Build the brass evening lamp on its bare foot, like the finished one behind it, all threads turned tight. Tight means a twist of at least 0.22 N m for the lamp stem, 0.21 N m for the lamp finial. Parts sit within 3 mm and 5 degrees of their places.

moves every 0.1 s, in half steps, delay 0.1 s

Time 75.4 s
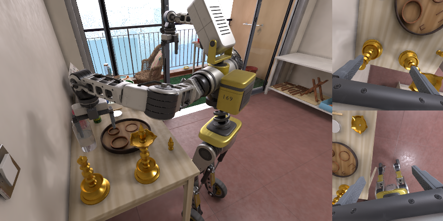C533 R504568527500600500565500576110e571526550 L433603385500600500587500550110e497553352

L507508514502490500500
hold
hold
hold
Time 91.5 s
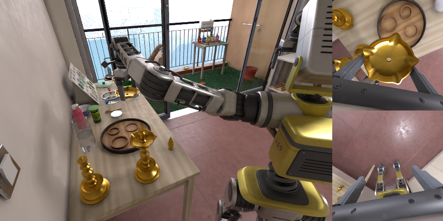C533 R644567455500600500598500480110e697526408 L456585427500600500525500597108e493545367

B500500536
L499498496 B500500550
R498498498 L497498493 B500500561
R498500500 B500500566
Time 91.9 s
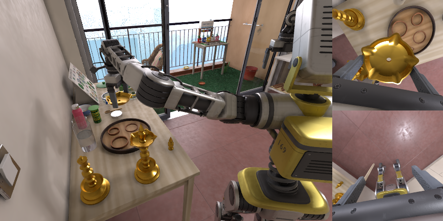C533 R633568459500600500600500491110e693526416 L449585409500600500514500599108e493545357

B499500566
B499500560
B500500549
B500500533
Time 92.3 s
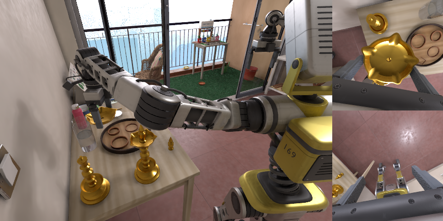C533 R613568461500600500599500512110e678526433 L442585375500600500494500600108e497545330

R504500503 L501496504 B500500516
L503496507
hold
R502500500
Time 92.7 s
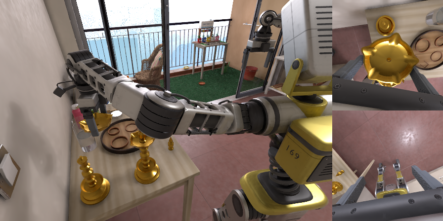C533 R610568461500600500599500515110e676526435 L442585371500600500491500600108e498545327

hold
hold
L500498498
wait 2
L500498500
hold
L491500494500498500500
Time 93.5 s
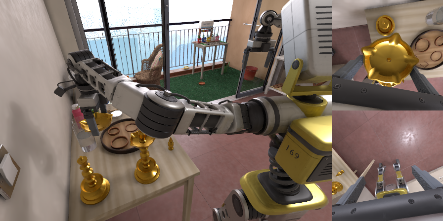C533 R610568461500600500599500515110e676526434 L442585371500600500491500600108e498545327

L480502488500496500500
L465508481500494500500
L454516474500492500500
L447530471500490502500
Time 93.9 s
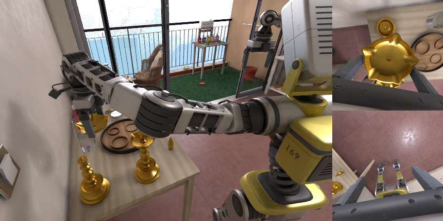C533 R610568461500600500599500515110e676526434 L438586368500600500488500599108e496546329

L443544468500490502500
L451556471500492500500
L460566477500492500500
L474562486500492502500
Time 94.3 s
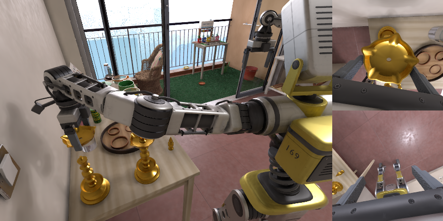C533 R610568461500600500599500515110e676526434 L426597362501600500481500598108e491553333

L485554493500490502500
L495538497500492502500
L500526500500494500500
L502512500
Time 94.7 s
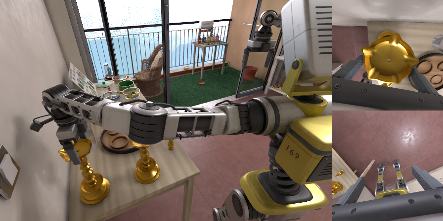C533 R610568461500600500599500515110e676526434 L423608360500600500475500597108e490557333

hold
hold
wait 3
L500496498
hold
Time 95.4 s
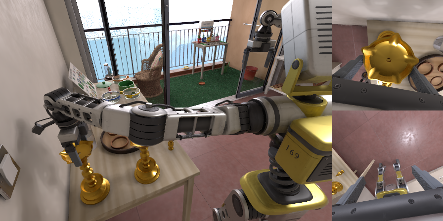C533 R610568461500600500599500515110e676526434 L423609360500600500474500597108e490557333

hold
L502498500
hold
L502500500
L500504500
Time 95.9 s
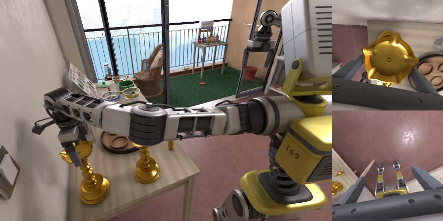C533 R610568461500600500599500515110e676526434 L423609360500600500474500597108e490557333

L500508500
L502510500
L502510500
L500508500
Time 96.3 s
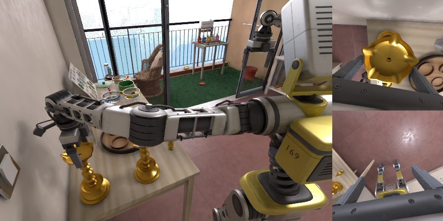C533 R610568461500600500599500515110e676526434 L423611360500600500474500597108e490557332

L500508500
L500510500
L500510500
L500510500
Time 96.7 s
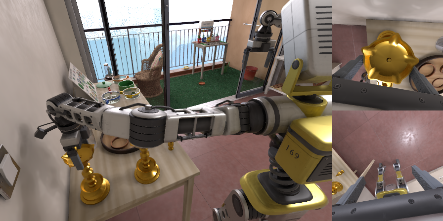C533 R610568461500600500599500515110e676526434 L423614360500600500474500597108e490558332

L500508500
L502508500
L502508500
hold
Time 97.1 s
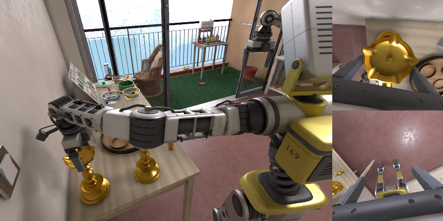C533 R610568461500600500599500515110e676526434 L423616360500600500474500597108e490559332

hold
hold
L500500500500500500510
hold
L502496500
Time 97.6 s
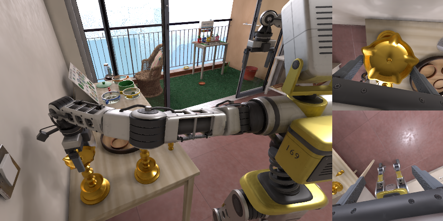C533 R610568461500600500599500515110e676526434 L423616360500600500474500597110e490559332

L508488502
L513474505500498500500
L520454512
L524436523500496500500
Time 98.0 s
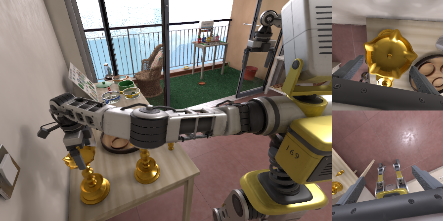C533 R610568461500600500599500515110e676526434 L426611361500600500473500596110e491556330

L523420537500496500500e506468509
L520414553500496500500e499468524
L519416563500496500500
L519428574500496498500
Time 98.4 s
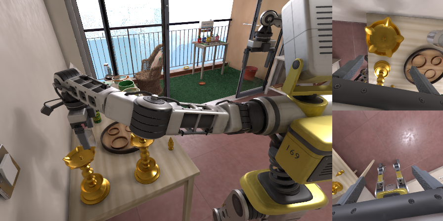C533 R610568461500600500599500515110e676526434 L430593372499600500470500595110e492550334

L519440584500494498500
L521458594
L522476601500496500500e488486559
L523496603500496500500e490488559
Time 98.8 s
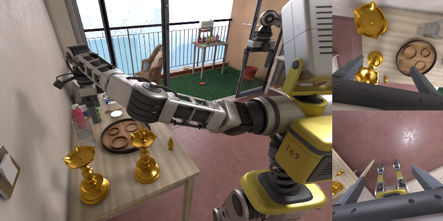C533 R610568461500600500599500515110e676526434 L435583391500600499467501594110e489547346

L525514603502496500500e491492555
L528530602502496500500
L529544596502496500500
L533554589502496500500
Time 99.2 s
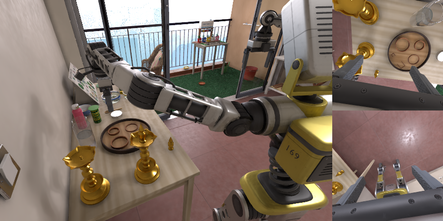C533 R610568461500600500599500515110e676526434 L441589412500600499464501593110e487546358

L534562581502496500500
L540568574502496500500
L543574566502496500500
L549576557502496500500
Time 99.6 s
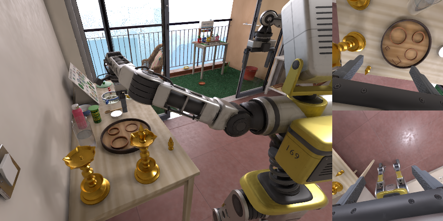C533 R610568461500600500599500515110e676526434 L450603428499600499461500592110e486548365

L556580546502494498500
L562580535e497506516
L568578524500496500500e498506510
L575574514500496500500e497508504
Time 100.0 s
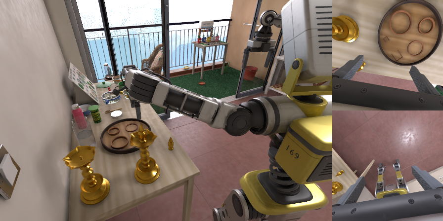C533 R610567461500600500599500515110e676526434 L463620436500600499458500591110e485549369

L581570503502496500500e497508495
L584562489502496500500e498504489
L588554478500496498500e499502485
L590548468500494498500e501498486
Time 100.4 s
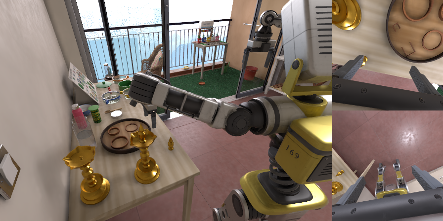C533 R610568461500600500599500515110e676526434 L481633434500600500455500589110e485550368

L590540460
L583530456500496500500
L572522460500496500500
L554516468500496500500
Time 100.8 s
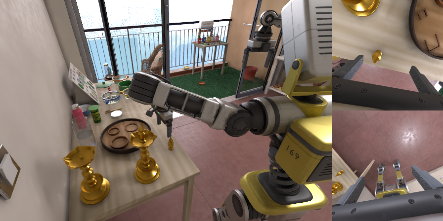C533 R610567461500600500599500515110e676526434 L497640426499600500452500588110e485549365

L535514479500496500500
L519510488
L508506493498498498500
hold
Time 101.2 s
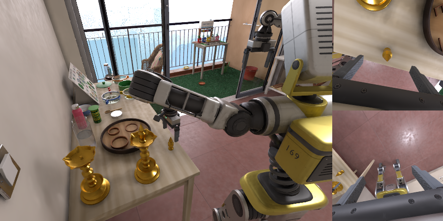C533 R610568461500600500599500515110e676526434 L504642422500600500450500587110e486547365

hold
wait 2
L500500502
L498502502
hold
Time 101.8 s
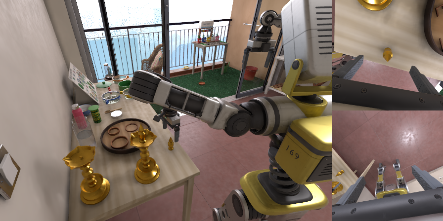C533 R610568461500600500599500515110e676526434 L504642422500600500450500587110e486547365

hold
hold
L502518500500500500460
L504540501500500500460
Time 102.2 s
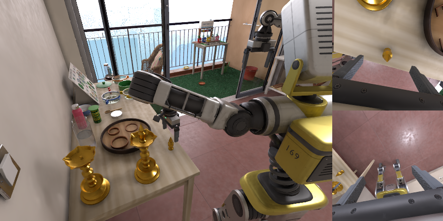C533 R610568461500600500599500515110e676526434 L503643422500600500450500587108e486548365

L502562500500500500461e487534524
L502572500
L502568500
L500554500
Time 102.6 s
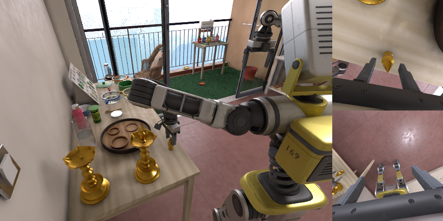C533 R610568461500600500599500515110e676526434 L504658422500600500450501587054e483557371

L500536500
L500522502
L500512500
L500504500
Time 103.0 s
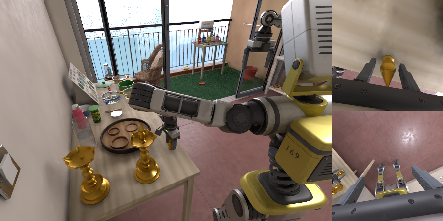C533 R610568461500600500599500515110e676526434 L504664422500600500450500587054e482561373

hold
hold
L500500500500500500460
L500500500500500500460
L500500500500500500460
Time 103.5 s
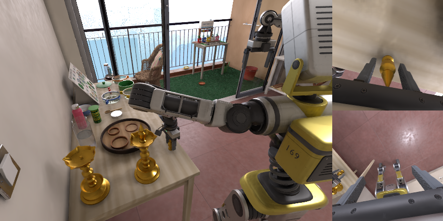C533 R610568461500600500599500515110e676526434 L504664422500600500450500587031e482561373

hold
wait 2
L498482500
L491464502500498500500
L476444505500486500500
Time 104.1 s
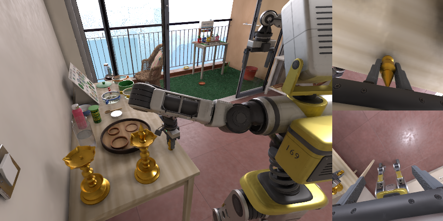C533 R610568461500600500599500515110e676526434 L504663422500600500450500587031e482560372

L460432508500472500500e508460469
L447420509500466500500
L437412507500464502500
L432410502500464502500
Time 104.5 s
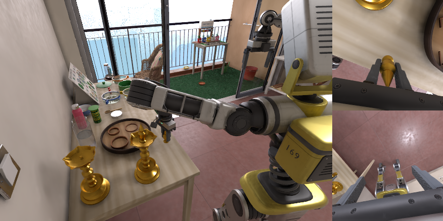C533 R610568461500600500599500515110e676526434 L494647424501600500434500575031e485550364

L429412497500464500500
L428416491500466500500
L426420483500466500500
L424424474500464502500
